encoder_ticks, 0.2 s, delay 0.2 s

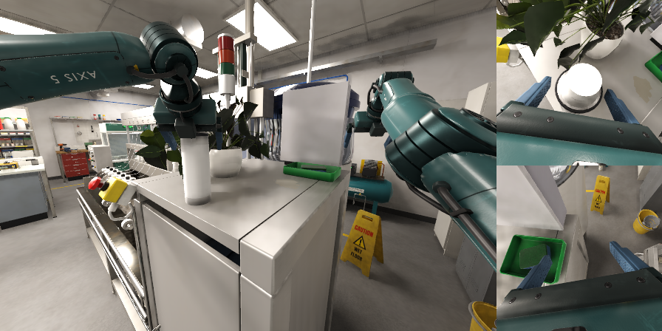R joints 127 3 103 30 65 73 -10, 650 -474 138, 61 -30 -74, -44 -90 1, 110. L joints 136 21 -96 81 -92 84 60, 550 76 149, 75 1 -66, 1 -100 -1, 101. Torso joints 496. Camera 122 -10 181, 97 -10 -20, -10 -99 0
3495,2084,3216,2392,2786,2875,1931,110,3595,2287,961,2968,1004,3000,2730,101,496

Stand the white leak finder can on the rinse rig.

3495,2084,3216,2392,2786,2875,1931,110,3595,2287,961,2968,1004,3000,2730,58,496
